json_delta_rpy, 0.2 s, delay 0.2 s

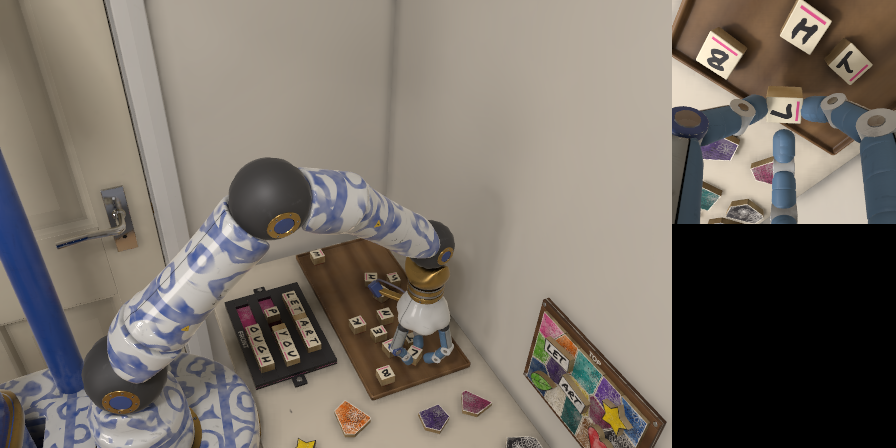R 527 70 54, 0 0 -100, 97 26 0, 24, tips 0 -22 146, 18 12 146, -15 9 144. Camera 203 -620 934, 19 76 -62, 97 -25 -1

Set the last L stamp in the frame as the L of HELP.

{"arm": {"position": {"x": -31.6, "y": 31.2, "z": 4.9}, "rotation": {"roll": -0.2, "pitch": 0.1, "yaw": 19.6}, "grip": 0.07}}
